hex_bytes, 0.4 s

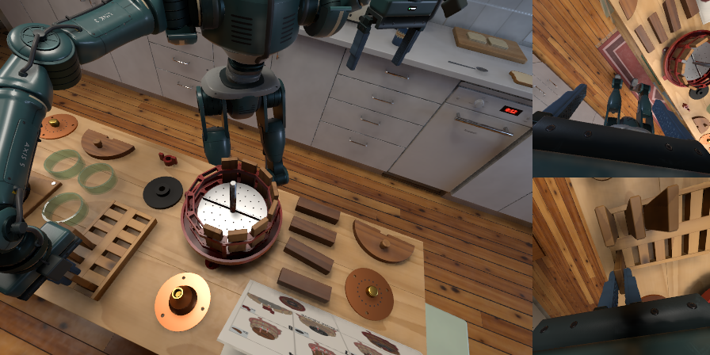R -331 544 137, -1 100 1, 37 0 93, 11. L 263 248 516, 0 100 0, -94 0 -33, 110. Base. Camera 653, 9 80 60, 99 -11 0

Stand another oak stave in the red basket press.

8038016637F88027E4FFF800800800800800800000800800800
